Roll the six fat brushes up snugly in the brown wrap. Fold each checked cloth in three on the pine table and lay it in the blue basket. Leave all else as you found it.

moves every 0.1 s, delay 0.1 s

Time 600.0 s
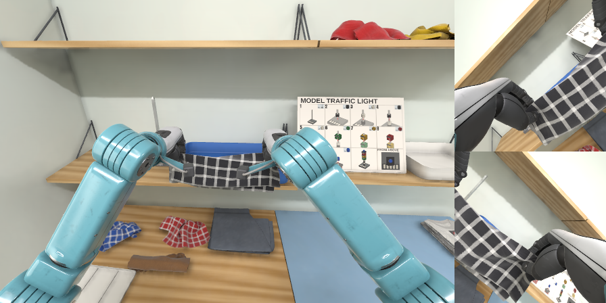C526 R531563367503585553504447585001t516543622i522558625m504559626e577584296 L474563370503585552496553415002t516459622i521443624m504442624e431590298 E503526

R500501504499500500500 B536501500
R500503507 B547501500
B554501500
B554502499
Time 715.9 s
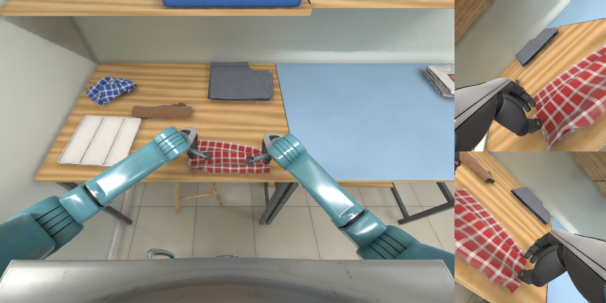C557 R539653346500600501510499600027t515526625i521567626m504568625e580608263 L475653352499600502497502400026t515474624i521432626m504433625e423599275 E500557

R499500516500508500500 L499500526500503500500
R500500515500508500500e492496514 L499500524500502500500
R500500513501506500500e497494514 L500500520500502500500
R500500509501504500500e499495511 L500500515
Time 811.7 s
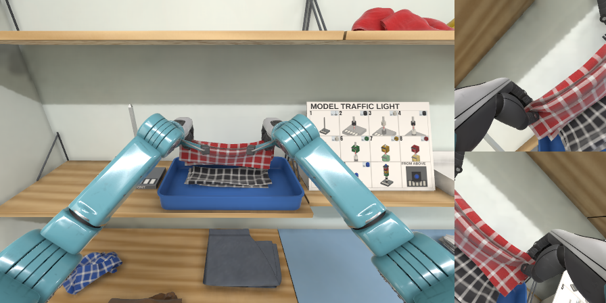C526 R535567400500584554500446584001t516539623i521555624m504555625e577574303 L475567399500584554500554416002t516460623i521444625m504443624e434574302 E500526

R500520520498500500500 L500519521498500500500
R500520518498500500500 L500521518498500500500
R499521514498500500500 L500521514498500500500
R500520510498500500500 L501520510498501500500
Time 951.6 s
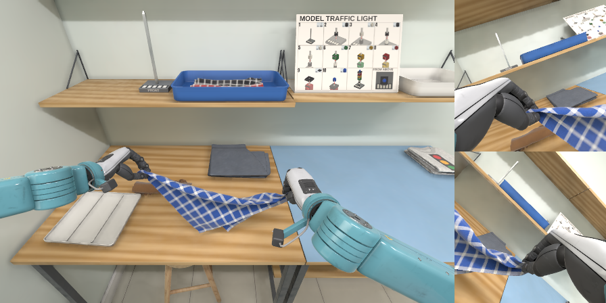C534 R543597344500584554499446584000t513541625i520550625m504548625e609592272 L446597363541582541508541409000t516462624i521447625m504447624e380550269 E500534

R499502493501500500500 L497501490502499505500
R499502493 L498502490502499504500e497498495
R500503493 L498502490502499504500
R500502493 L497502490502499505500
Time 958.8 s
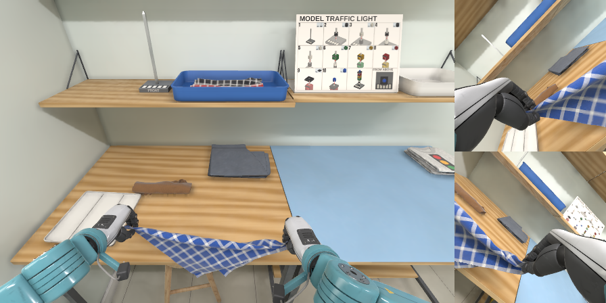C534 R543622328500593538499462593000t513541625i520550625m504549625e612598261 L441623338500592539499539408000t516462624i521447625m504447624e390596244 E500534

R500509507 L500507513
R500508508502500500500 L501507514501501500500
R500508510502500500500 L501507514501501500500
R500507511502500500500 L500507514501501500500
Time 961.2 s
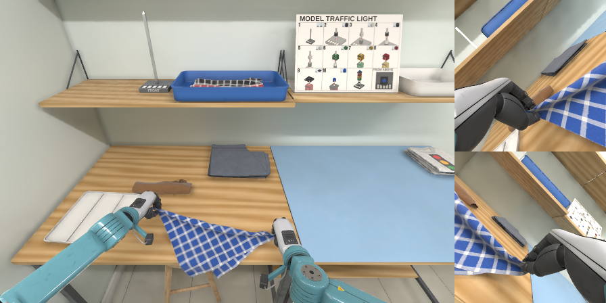C534 R543646350500583555499445583000t513541625i520550625m504548625e602605261 L443646373506590544487544411000t516462624i521447625m504447624e407601265 E500534

R500512504502500500500 L501512511501502500500
R500512504502500500500 L501512510501502500500
R499511504 L502511508501502500500
R500510503501500500500 L501510507501502500500
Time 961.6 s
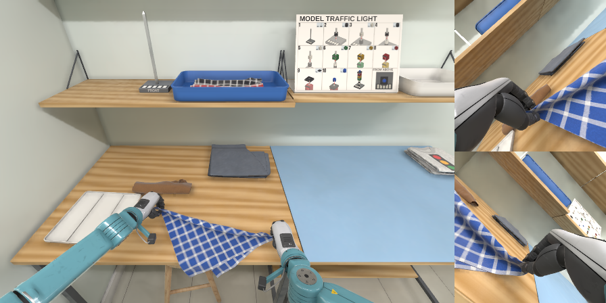C534 R543652352500582557499443582000t513541625i520550625m504548625e599607260 L444652378508589545484546412000t516462624i521447625m504447624e411601269 E500534

R500508502 L501507506
R500505501501500500500 L500505504
R500502501 L500502502
hold
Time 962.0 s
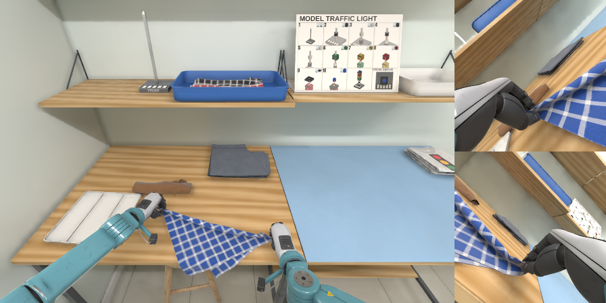C534 R543654353500581558499442581000t513541625i520550625m504548625e598608260 L444654379508589545483546413000t516462624i521447625m504447624e413601271 E500534

L500500500
hold
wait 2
L500506500499501500500
L500511501497501500500
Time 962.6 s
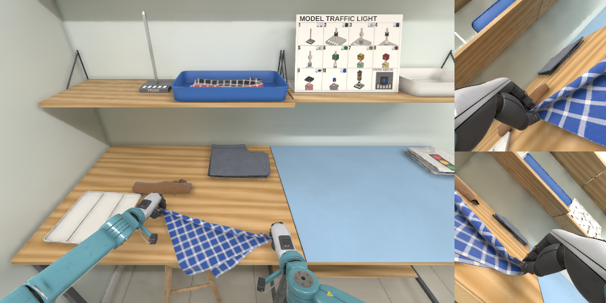C534 R543653353500581558499442581000t513541625i520550625m504548625e598608260 L444655379509589544482545412000t516462624i521447625m504447624e413601272 E500534

L500513501496500500500
L500512501497500501500
L500508501498500501500
hold
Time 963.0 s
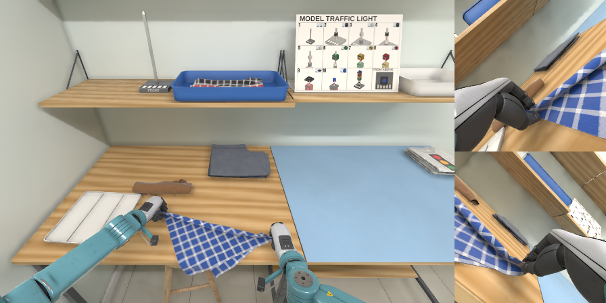C534 R543654353500581558499442581000t513541625i520550625m504548625e598608260 L444659379508591541482541411000t516462624i521447625m504447624e415600274 E500534

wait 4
Lt500495498i499503499m500499500
Lt499503500i500495500m500493501
Lt499508501i500489500m500490501
Lt499509501i500488500m500491500
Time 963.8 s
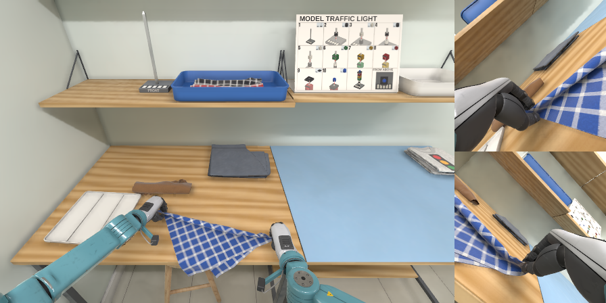C534 R543654353500581558499442581000t513541625i520550625m504548625e598608260 L444659379508591540482541411008t515465624i521443625m504441625e415600275 E500534

Li500492500m500495500
Lt500503500
hold
Lt500503500i500498500m500497500
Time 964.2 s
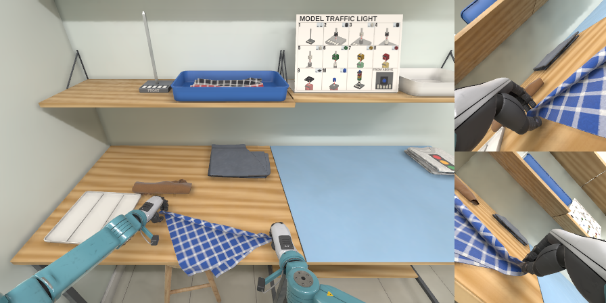C534 R543654353500581558499442581000t513541625i520550625m504548625e598608260 L444659379508591540482541411020t515471624i521435625m504436625e415600274 E500534

Lt500507500i500493500m500493500
hold
hold
hold
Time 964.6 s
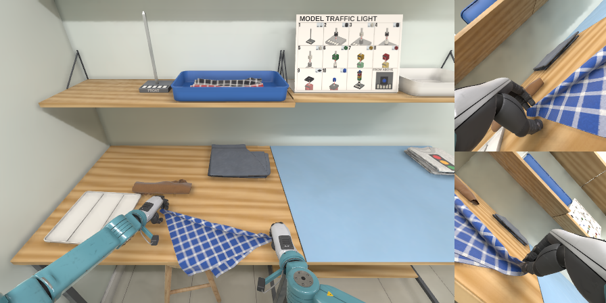C534 R543654353500581558499442581000t513541625i520550625m504548625e598608260 L444659379508591540482541411033t515477624i521429625m504429625e415600275 E500534

hold
hold
hold
L496499500t501508500i500495500m500494500
L492497500t501509500
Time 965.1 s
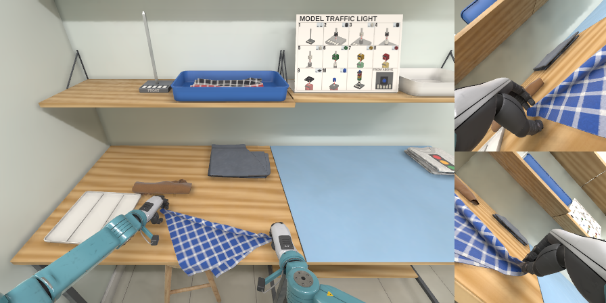C534 R543654353500581558499442581000t513541625i520550625m504548625e598608260 L443659379508591540482541411036t515478624i521427625m504428625e414599274 E500534

L489493500t500509500
L487489500500499499500t500503500
L485484498501498499500t500499500
L487482495501498500500
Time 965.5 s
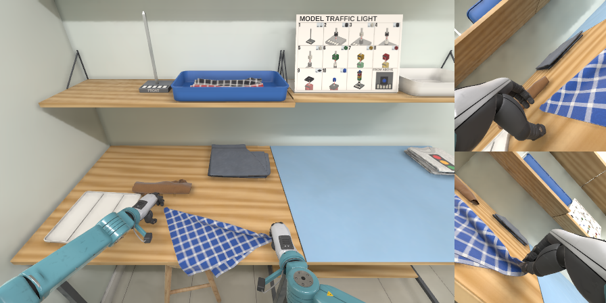C534 R543654353500581558499442581000t513541625i520550625m504548625e598608260 L438655379508591541484542411047t515485624i521423625m504423625e409597273 E500534

L492481491502497500500t500498500
L496480489503496500500e487504483
Re502498503 L501480486503496500500e490506481
L505481484503496499500
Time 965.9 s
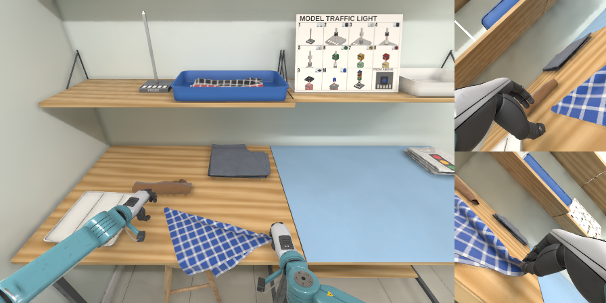C534 R543653353500581558499442581000t513541625i520550625m504548625e598608260 L436646374506589544488545411045t516484624i521423625m504423625e403598266 E500534

L508483482504496499500
L511485480504497500500
L513485480504497500500
L513485480504496500500
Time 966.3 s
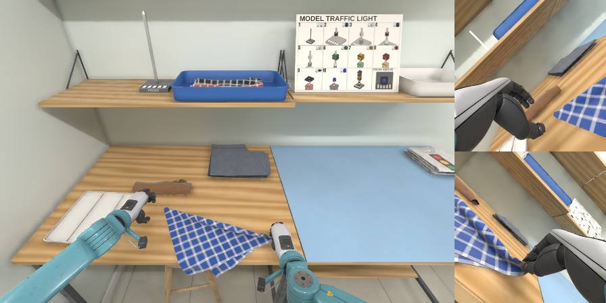C534 R543653353500581558499442581000t513541625i520550625m504548625e598607261 L441638365504586550494550414045t516484624i521423625m504423625e403603257 E500534

L513485480504496500500
L512486480504496500500
L511487482503496500500
L510488484503497499500
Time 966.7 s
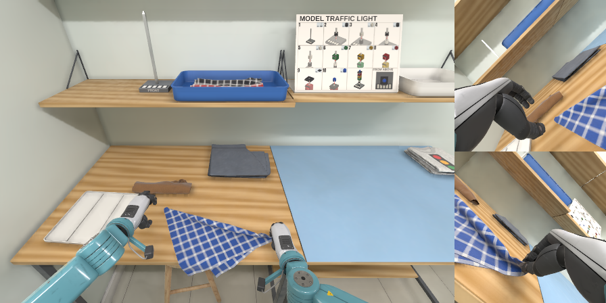C534 R543653353500581558499442581000t513541625i520550625m504548625e598607261 L446632357501584555499555416045t516484624i521423625m504423625e406608249 E500534

L507491488502498499500
L505495492501498500500
L503497497
L501499499
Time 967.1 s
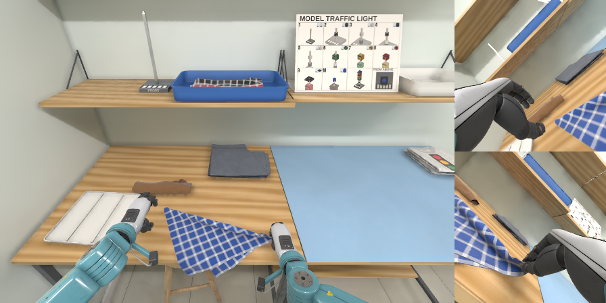C534 R543653353500581558499442581000t513541625i520550625m504548625e598607261 L447630355500583556501556417045t516484624i521423625m504423625e408610246 E500534

hold
hold
L500501500
R500499500 L500504500e504506498
Re504505501 L500508500e511515494
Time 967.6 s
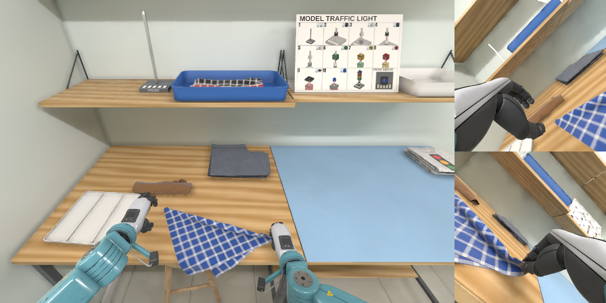C534 R543653353500581558499442581000t513541625i520550625m504548625e598607261 L447630354500583556501556417045t516484624i521423625m504423625e409610245 E500534

Re506509502 L500512500e516521493
Re507511503 L500514500e516525493
Re508513503 L500517500e516526494
Re508515503 L500518500e515527495
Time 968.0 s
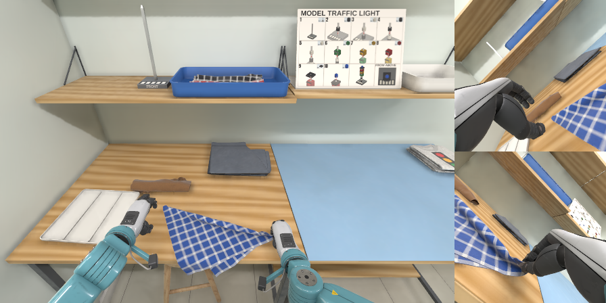C534 R543647351500581558499442581000t513541625i520550625m504548625e601606260 L447630352500583556501556417045t516484624i521423625m504423625e415615241 E500534

Re507515504 L500518500e514526496
Re507514504 L500516500e514524496
Re505511504 L500513500e513520496
R500500500e504508503 L500510500e512515497
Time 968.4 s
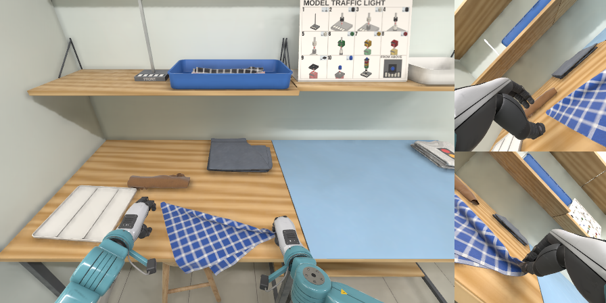C534 R543639348500581558499442581000t513541625i520550625m504548625e604604259 L447630350500583556501556417045t516484624i521423625m504423625e421617236 E500534

R500501500e502505501 L500505500e512510497
Le510505498
hold
R500501500
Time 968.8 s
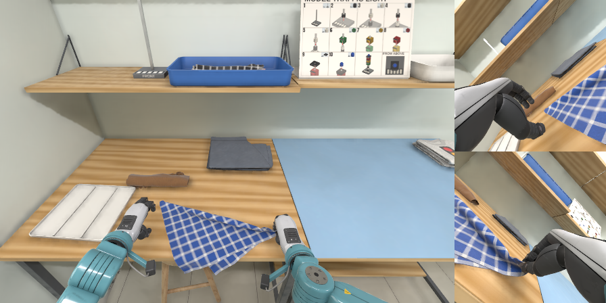C534 R543638348500581558499442581000t513541625i520550625m504548625e604604259 L447629349500583556501556417045t516484624i521423625m504423625e424618235 E500534

hold
hold
Le494498501
L500500500e480493505
Le470489509
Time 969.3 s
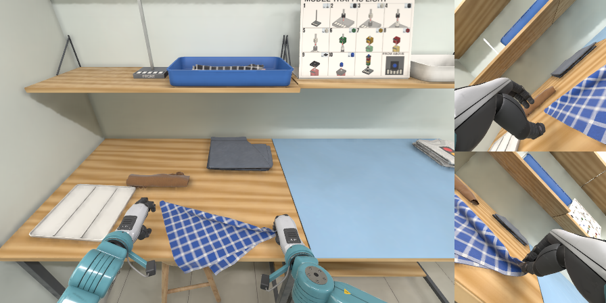C534 R543638348500581558499442581000t513541625i520550625m504548625e604604259 L447630349500583556501556417045t516484624i521423625m504423625e421617236 E500534

Le467486512
L501500500e468483513
Le469481515
Le471480516
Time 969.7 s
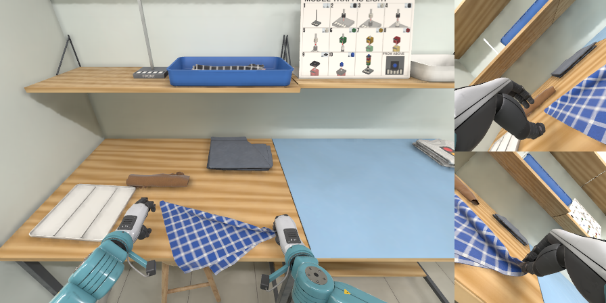C534 R543638348500581558499442581000t513541625i520550625m504548625e604604259 L448630349500583556501556417045t516484624i521423625m504423625e407610241 E500534

Le473479517
Le475477518
L500500500500501500500e478477519
Le481477519
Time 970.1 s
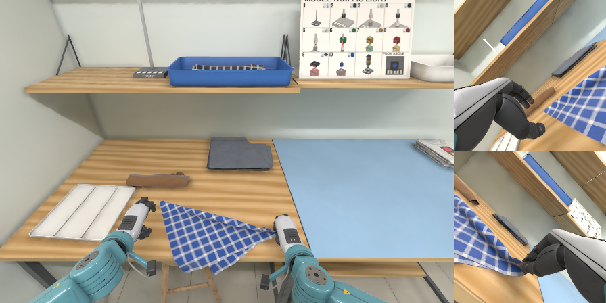C534 R543638348500581558499442581000t513541625i520550625m504548625e604604259 L447630349500583556501556417045t516484624i521423625m504423625e397601249 E500534

Lt500501500i500498500m500498500e484477519
L502500498t500502500i500497500e491484513
L505500495501499500500m500498500e499496504
L510501491503498500500
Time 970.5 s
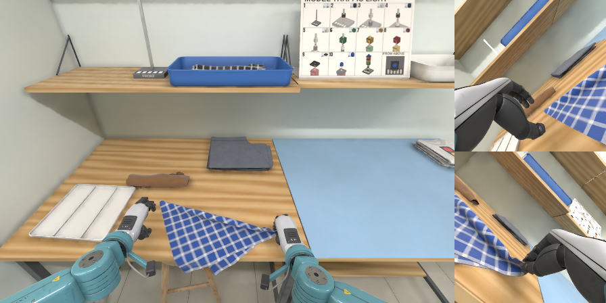C534 R543638348500581558499442581000t513541625i520550625m504548625e604604259 L448629348499582557501557418049t515485624i521421625m504421625e393595254 E500534

L515503487504498500500
L518504484504497501500
L520504481505496501500
L521504479506496500500
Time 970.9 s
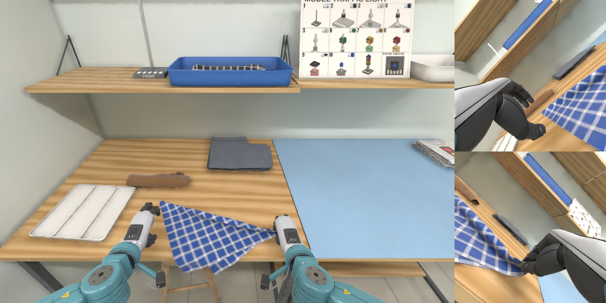C534 R543638348500581558499442581000t513541625i520550625m504548625e604604259 L454631343497579561503561421050t515485624i521421625m504421625e398602250 E500534

L521504479506496500500
L522503480505496501500e518516492
L522503480505496501500
L521504480505497501500
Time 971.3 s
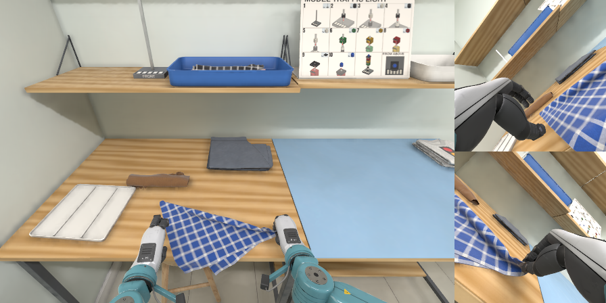C534 R543638347500581558499442581000t513541625i520550625m504548625e604604259 L464632333492573568508568427050t515485624i521421625m504421625e406609246 E500534

L521504480505497501500
L521504480506496501500
L522504479506496500500
L522504480505496500500
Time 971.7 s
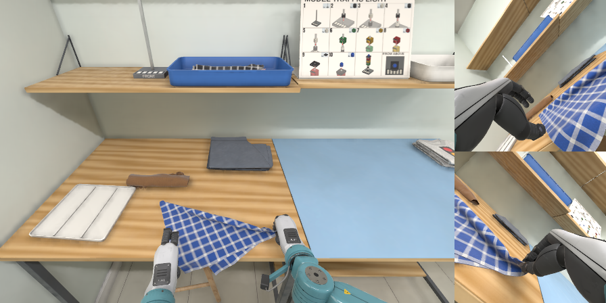C534 R543638348500581558499442581000t513541625i520550625m504548625e604604259 L472633326488568573510574433050t515485624i521421625m504421625e416615241 E500534

L521505480505496501500
L522506482506496501500e524509495
L522508483506496501500
L523510486506496501500
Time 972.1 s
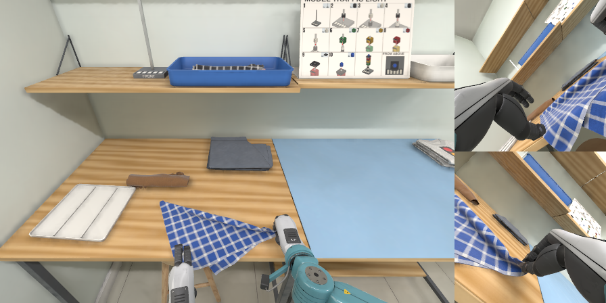C534 R543638347500581558499442581000t513541625i520550625m504548625e604604259 L483635317482560578514580441050t515485624i521421625m504421625e426619238 E500534

L523512487506496502500
L524513488506496502500e531504502
L524515489505496502500e532503504
L524516492505496501500e534502503
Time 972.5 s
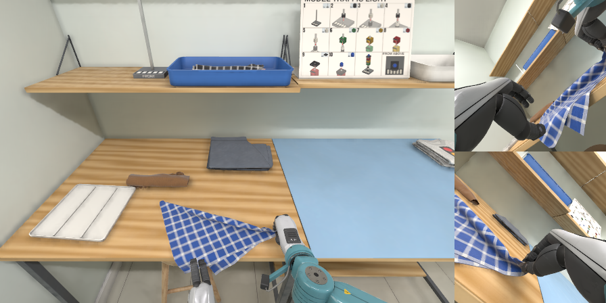C534 R543638348500581558499442581000t513541625i520550625m504548625e604604259 L491640312476553581515585449050t515485624i521421625m504421625e440621238 E500534

L523517493505496501500
L520516494504497501500
L518516495503499501500
L513514498502500501500e521496508
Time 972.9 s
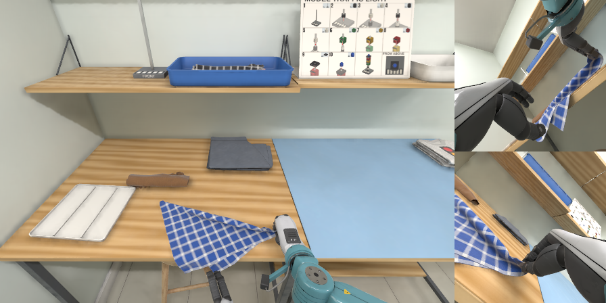C534 R543638348500581558499442581000t513541625i520550625m504548625e604604259 L500647310471547584515588456050t515485624i521421625m504421625e454621238 E500534

L508510499e513497510
L504506500500500500500
hold
hold
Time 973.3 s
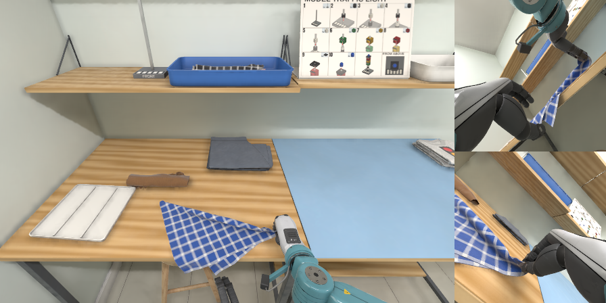C534 R543638348500581558499442581000t513541625i520550625m504548625e604604259 L503650309471545584515589458050t515485624i521421625m504421625e458620241 E500534

hold
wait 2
L500500501t500503500i500498500m500498500
L499500503
L498501505
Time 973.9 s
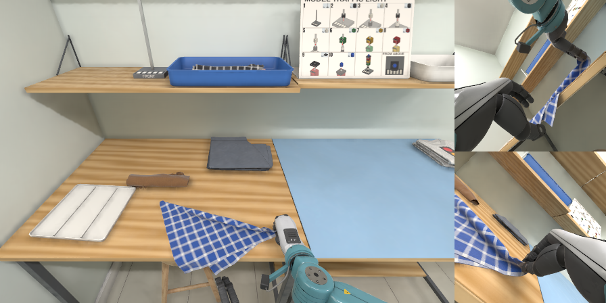C534 R543638348500581558499442581000t513541625i520550625m504548625e604604259 L503650310471545584515589457053t515487624i521419625m504419625e458620241 E500534

L497501505500501500500e497500507
L497501505t500503500i500497500m500497500e496499508
L498501505501501500500e497500505
L498502505t500502500e499500503
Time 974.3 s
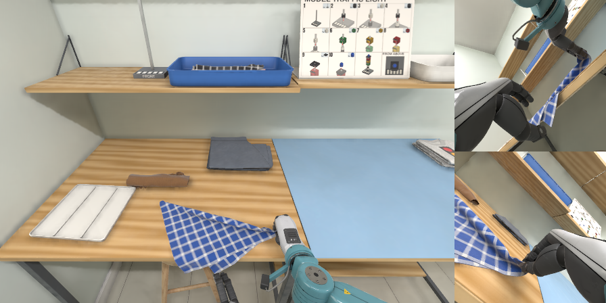C534 R543638348500581558499442581000t513541625i520550625m504548625e604604259 L502651312472545585514589458058t515490624i521417625m504417625e456619244 E500534

L498502505501501501500
L498501505t500502500i500497500m500497500
L498502505500501500500
L497502506500501500500t500502500
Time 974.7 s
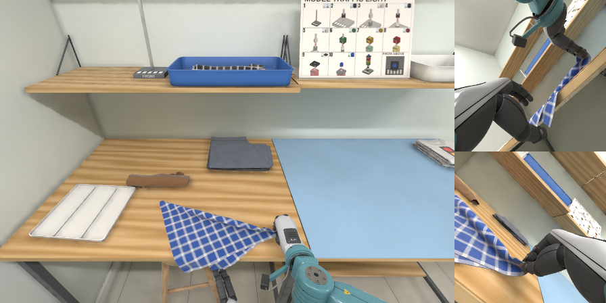C534 R543638348500581558499442581000t513541625i520550625m504548625e604604259 L501651314472544586513590458062t515491624i521414625m504414625e456619245 E500534

L497502505501501500500
L498502505501501500500t500503500i500498500m500498500
L498502505
L498501505500501500500m500498500
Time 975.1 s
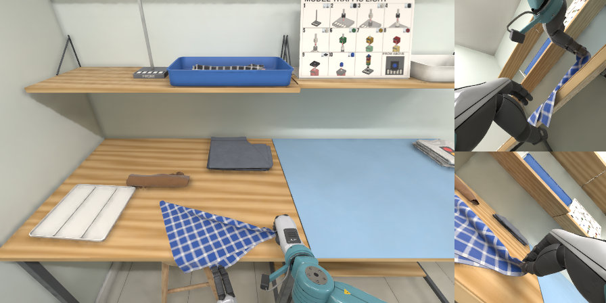C534 R543638348500581558499442581000t513541625i520550625m504548625e604604259 L500652317474543586512590459067t515494624i521412625m504412625e455619246 E500534

L498501505
L498502505501501500500t500503500i500497500m500497500
L498502505
L498501505501501500500
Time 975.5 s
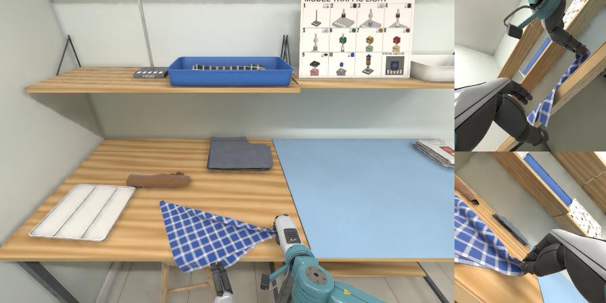C534 R543638348500581558499442581000t513541625i520550625m504548625e604604259 L499653319475542587512591460072t515496624i521410625m504410625e455619247 E500534

L498502505
L497502505500501501500t500503500i500497500m500497500
L498502505
L498502505501501500500
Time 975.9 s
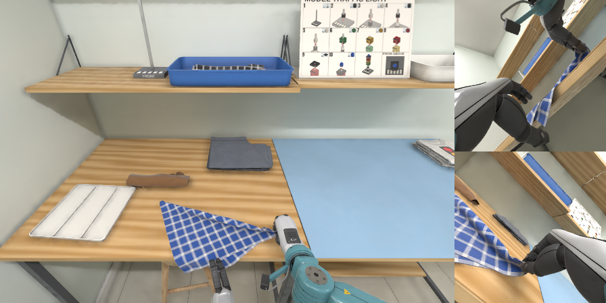C534 R543638348500581558499442581000t513541625i520550625m504548625e604604259 L498654321475542588511591460077t515499624i521407625m504407625e454619248 E500534

L498501505
L498501505500501500500
L498501506
L499500506
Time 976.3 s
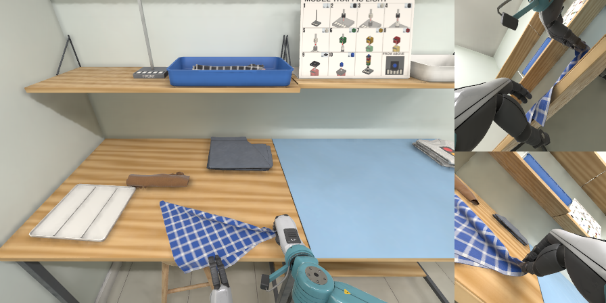C534 R543638348500581558499442581000t513541625i520550625m504548625e604604259 L497654324477541588510591460078t515499624i521407625m504407625e454618249 E500534

L499500506
L499500505
L499500505
L499500506
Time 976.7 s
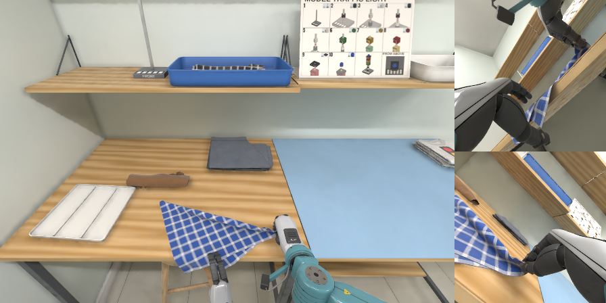C534 R543638348500581558499442581000t513541625i520550625m504548625e604604259 L497654326477541588510591460078t515499624i521407625m504407625e454618251 E500534

L499500506
L499500506
L500500505
L500500505
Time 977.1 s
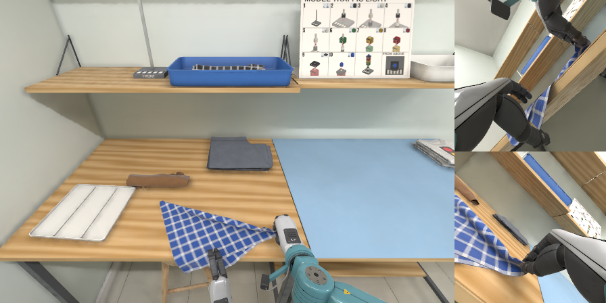C534 R543638348500581558499442581000t513541625i520550625m504548625e604604259 L497654328477541588510591460078t515499624i521407625m504407625e455618252 E500534

L499500506
L499500506e500498507
L499500505e500497508
L499500506
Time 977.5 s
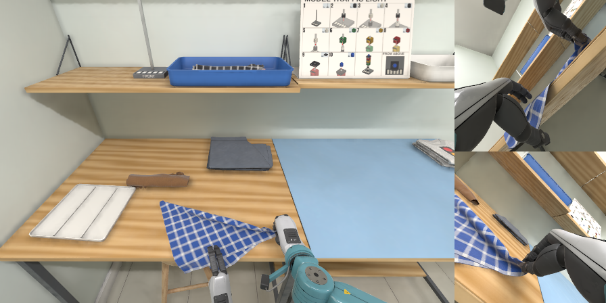C534 R543638348500581558499442581000t513541625i520550625m504548625e604604259 L496654331477541588510591460078t515499624i521407625m504407625e455617254 E500534

L499500506
L499500506
L499499504t500497500i500503500m500501500
Lt500493501i500506501m500502501
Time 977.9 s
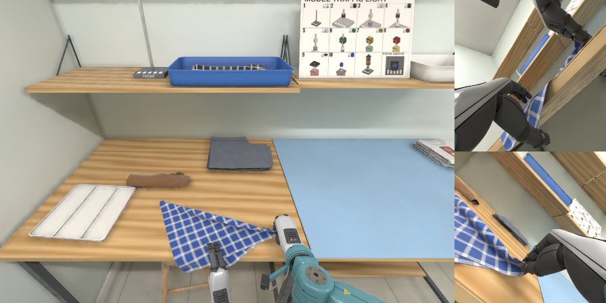C534 R543638348500581558499442581000t513541625i520550625m504548625e604604259 L496654333477541588510591460076t515498624i521408625m504407625e455616256 E500534

L500498500t500496500i500504500m500504500
L500497499t500495500i500504500m500502500
L500497498t500501500i500501500
L500497498t500499500i500502500m500501500
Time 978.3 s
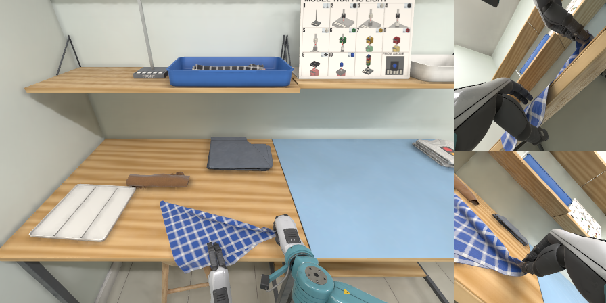C534 R543638348500581558499442581000t513541625i520550625m504548625e604604259 L496653332476541588510591460068t515494625i521412625m504410625e454616256 E500534

L501497499t500495500i500504500m500503500
L500497499t500497500i500503500m500504500
L500497499t500496500i500504500m500505500
L500498499i500502500m500505500
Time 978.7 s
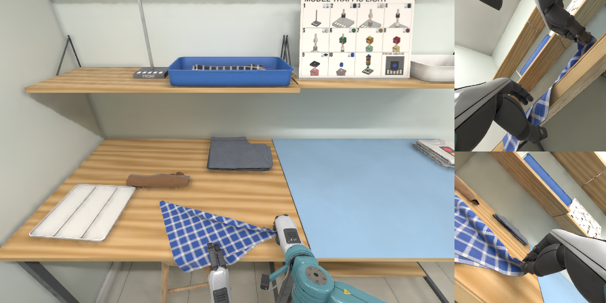C534 R543638348500581558499442581000t513541625i520550625m504548625e604604259 L496652332477541588510591460060t515490625i521417625m504414625e453617255 E500534

L500498499t500496500i500504500m500505500
L500497499t500500499i500501500m500501500
L500497498t500495500i500504500m500501500
L501498496t500497500m500504500
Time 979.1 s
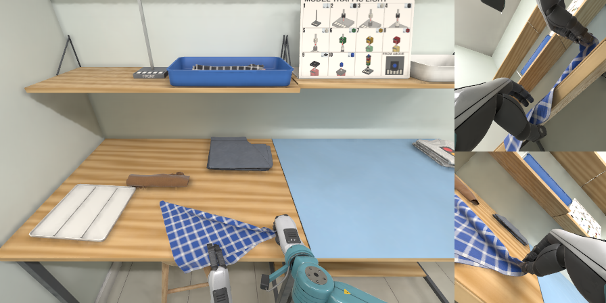C534 R543638348500581558499442581000t513541625i520550625m504548625e604604259 L496651331477541588510591460055t515488624i521419625m504417625e452617255 E500534

L501499495t500497500m500502500
L501499494t500498500i500502500m500503500
L500499494t500499500i500501500m500501500
L500499494t500495500i500504500m500502500
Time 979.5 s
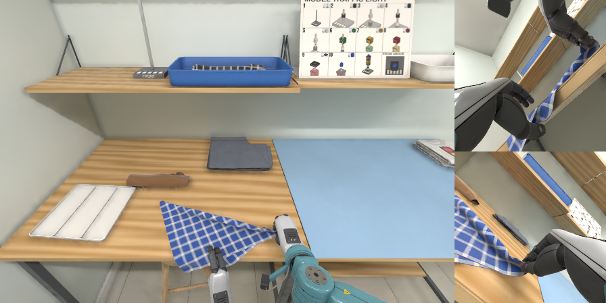C534 R543638348500581558499442581000t513541625i520550625m504548625e604604259 L496650329477541588510591460048t515485624i521422625m504420625e451617254 E500534

L500499494t500498500i500503500m500503500
L500499494i500501500m500501500
L500499495t500499500i500502500m500502500
L501498495t500499500i500501500m500501500e498500502
